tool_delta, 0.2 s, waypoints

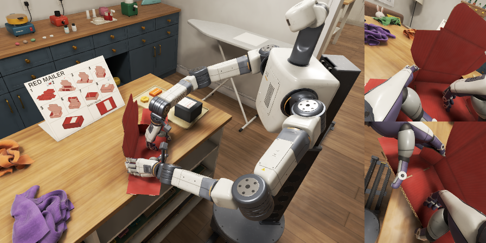R -50 828 838, 45 85 26, -80 52 -31, 61, tips 15 8 124, 21 83 125, 4 86 125, -13 86 122, -28 88 109. L -110 813 735, -1 52 85, 99 -10 7, 96, tips 22 37 106, 21 -130 107, 4 -131 108, -12 -130 104, -31 -125 83. Base. Camera 1683, 3 63 77, 100 -5 0

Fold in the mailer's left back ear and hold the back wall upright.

R497494504483499501515t499502500i500532494m500503500r500500500l500500500 L496498507500499502500t489498501i501503502m500501501r499499500l499499497 B500500500
